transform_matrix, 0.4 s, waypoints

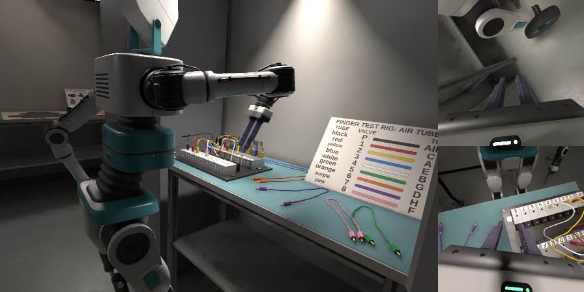R 449 -85 990, -39 13 -91, 30 95 1, 45. L 64 372 513, 49 -19 -85, -77 36 -52, 30. Base. Camera -250 -860 1207, 58 78 -21, 81 -59 5
right matrix: -0.868 0.304 -0.393 0.449 0.274 0.953 0.132 -0.085 0.414 0.007 -0.910 0.990; gripper: 0.045
left matrix: -0.411 -0.771 0.487 0.064 -0.911 0.364 -0.193 0.372 -0.028 -0.523 -0.852 0.513; gripper: 0.030
base: 0.000 0.000 0.000

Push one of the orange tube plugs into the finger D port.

right matrix: -0.700 0.488 -0.522 0.471 0.390 0.873 0.293 -0.133 0.599 0.001 -0.801 0.966; gripper: 0.049
left matrix: -0.411 -0.771 0.487 0.064 -0.911 0.364 -0.192 0.372 -0.029 -0.522 -0.852 0.513
